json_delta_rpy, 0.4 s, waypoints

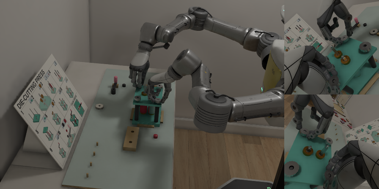R 668 -43 141, 0 -1 -100, 37 93 -1, 22, tips 15 31 134, 26 70 136, 6 69 135, -11 44 71. L 581 75 141, 0 1 -100, -97 26 1, 21, tips 15 -31 134, 26 -70 136, 6 -68 136, -11 -44 71. Base. Camera 562 1414 958, 6 -86 -51, -99 -10 5

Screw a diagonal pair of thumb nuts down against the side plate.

{"right": {"position": {"x": -1.9, "y": 1.9, "z": -1.3}, "rotation": {"roll": 0.4, "pitch": -0.1, "yaw": -46.4}, "grip": 0.05, "thumb": {"thumb_x": 2.0, "thumb_y": 19.0, "thumb_z": -6.0}, "index": {"index_x": -1.0, "index_y": -9.2, "index_z": -2.8}, "middle": {"middle_x": 0.0, "middle_y": -8.0, "middle_z": -3.0}, "ring": {"ring_x": 0.0, "ring_y": 0.1, "ring_z": -5.3}}, "left": {"position": {"x": 0.3, "y": 1.4, "z": -0.9}, "rotation": {"roll": -0.6, "pitch": 0.4, "yaw": -47.3}, "grip": 0.04, "thumb": {"thumb_x": 1.0, "thumb_y": -17.0, "thumb_z": -5.0}, "index": {"index_x": -2.4, "index_y": 11.1, "index_z": -4.2}, "middle": {"middle_x": 0.0, "middle_y": 8.0, "middle_z": -4.0}, "ring": {"ring_x": 0.0, "ring_y": 0.0, "ring_z": -5.3}}, "base": {"forward": 0.1, "left": -0.1, "turn_left": 0.0}}
